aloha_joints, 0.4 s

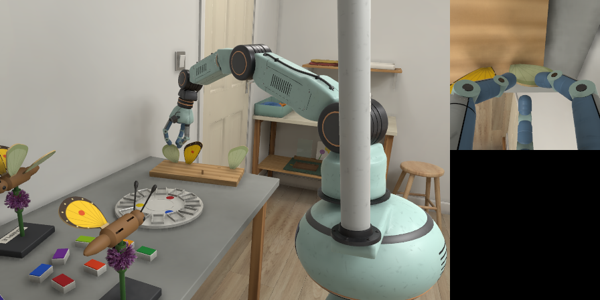R joints 22 59 45 14 60 -15, 672 -237 904, 22 8 -97, 95 -23 19, 27, tips 0 -21 146, 19 11 146, -19 11 147. Torso joints 274. Base. Camera -196 882 1299, 48 -83 -29, -86 -51 4
[0.386, 1.021, 0.789, 0.242, 1.042, -0.263, 0.19, 0.000, -0.021, 0.146, 0.019, 0.011, 0.146, -0.019, 0.011, 0.147, 0.274, 0.000, 0.000, 0.000]

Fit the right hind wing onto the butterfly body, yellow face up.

[0.374, 1.087, 0.752, 0.238, 1.003, -0.256, 0.09, 0.000, -0.013, 0.146, 0.013, 0.007, 0.146, -0.011, 0.007, 0.147, 0.274, 0.000, 0.000, 0.000]
